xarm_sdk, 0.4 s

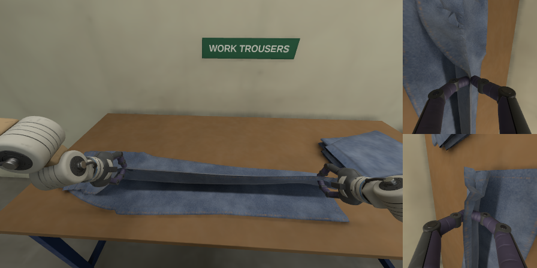R 488 -370 900, 74 0 -67, -67 1 -74, 0, tips 0 -10 143, 0 6 143. L 475 287 925, 69 0 -73, 73 1 69, 0, tips 0 9 143, 0 -7 143. Base. Head 3 35. Camera 113 5 1338, 81 5 -58, 6 -100 0
right.set_servo_cartesian([488.2, -370.2, 899.7, -132.4, 0.2, -90.4])
right.set_gripper_position(0)
right.move_thumb(0.0, -10.0, 142.9)
right.move_index(0.0, 5.7, 142.5)
left.set_servo_cartesian([475.3, 287.5, 925.3, 136.8, 0.3, 90.2])
left.set_gripper_position(0)
left.move_thumb(0.0, 8.7, 143.0)
left.move_index(0.0, -6.9, 143.1)
base.move(0.0, 0.0, 0.0)
head.move(3.3, 35.5)

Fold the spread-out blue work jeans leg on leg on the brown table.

right.set_servo_cartesian([483.0, -371.3, 894.9, -131.2, 0.2, -90.4])
right.move_thumb(0.0, 15.5, 127.0)
right.move_index(0.0, -29.1, 116.4)
left.set_servo_cartesian([466.8, 287.8, 919.1, 136.6, 0.2, 90.2])
left.move_thumb(0.0, -17.4, 126.1)
left.move_index(0.0, 30.3, 115.1)
base.move(0.1, 0.0, 0.0)
